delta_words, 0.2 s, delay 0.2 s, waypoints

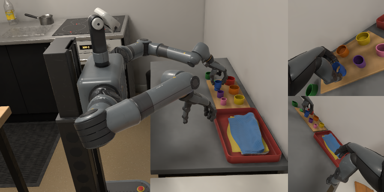R 163 650 907, -1 100 0, 95 1 32, 79, tips 16 -1 124, 28 95 125, 6 95 124, -17 95 121. L 363 766 1392, -1 100 0, -99 -1 -13, 33, tips 17 -22 123, 26 -71 124, 6 -70 124, -13 -42 56. Base. Camera 829, -3 51 86, 100 7 0

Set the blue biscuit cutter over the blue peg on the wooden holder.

R right 0 tipaway 0 close 1t500501500i500500500m500500500r500500500 L down 13 near 1 close 14t501490498i500506499m500505498r500500500 B500500500
